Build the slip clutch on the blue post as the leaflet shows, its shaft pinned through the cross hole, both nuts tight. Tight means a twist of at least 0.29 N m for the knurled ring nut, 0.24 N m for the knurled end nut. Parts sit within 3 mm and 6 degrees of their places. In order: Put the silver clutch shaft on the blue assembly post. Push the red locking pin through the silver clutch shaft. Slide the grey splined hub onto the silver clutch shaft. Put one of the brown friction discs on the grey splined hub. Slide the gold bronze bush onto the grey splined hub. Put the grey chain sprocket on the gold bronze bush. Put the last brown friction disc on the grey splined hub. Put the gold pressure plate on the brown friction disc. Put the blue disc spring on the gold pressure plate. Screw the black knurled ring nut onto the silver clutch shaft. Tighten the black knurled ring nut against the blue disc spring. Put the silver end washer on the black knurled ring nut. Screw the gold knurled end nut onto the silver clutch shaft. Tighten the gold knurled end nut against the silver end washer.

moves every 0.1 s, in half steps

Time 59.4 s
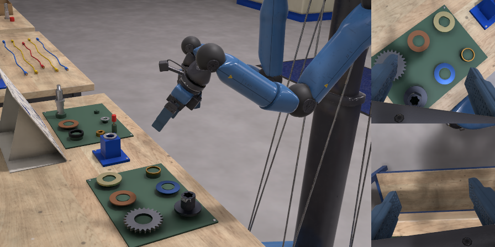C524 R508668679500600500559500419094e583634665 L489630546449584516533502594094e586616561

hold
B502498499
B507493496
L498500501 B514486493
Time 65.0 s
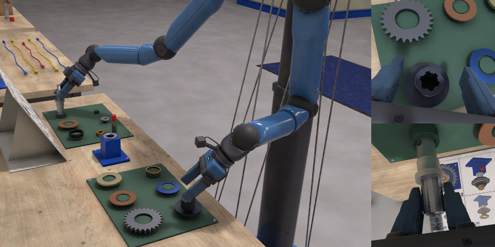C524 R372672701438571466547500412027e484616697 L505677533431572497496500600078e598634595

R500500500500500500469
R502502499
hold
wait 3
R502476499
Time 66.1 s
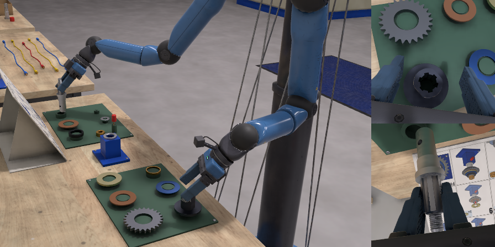C524 R376663696440574469544499410026e490621693 L504677533431572497496500600078e598634595

R560466424501518491500
R560478422501518493500
R558482423502518495500
R558482423502516495500
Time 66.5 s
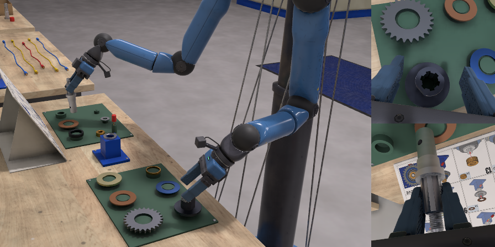C524 R390658680441578480531498405026e503628684 L505677533431572497496500600078e598634595

R560480422502516495500
R561478422501516497500
R561476420503516501500
R561476420503514501500
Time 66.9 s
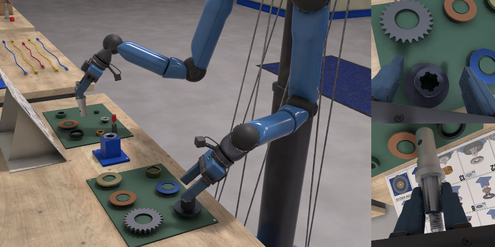C524 R402655665442580487520499402026e514632678 L505677533431572497496500600078e598634595

R559478421501514504500
R560480422501512504500
R560480422500512506500
R560478422501510508500
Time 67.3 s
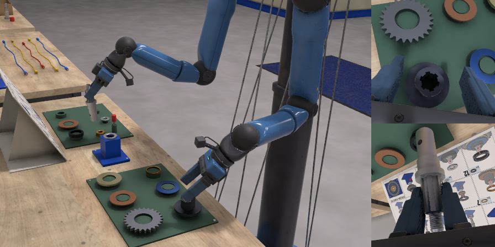C524 R415651648439579496510502400026e522633675 L505677533431572497496500600078e598634595

R559478421499510509500
R559482421497510510500
R557486421498508512500
R553492427498506512500
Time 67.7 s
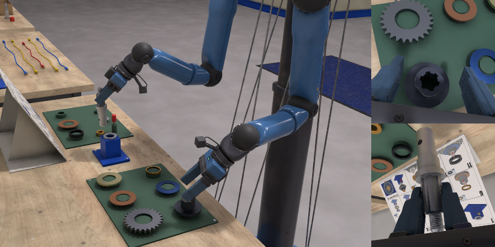C524 R430648628433574501500502400026e528634673 L505677533431572497496500600078e598634595

R547498438497504510500
R533510459496502506500
R519518477497500503500
R507510491
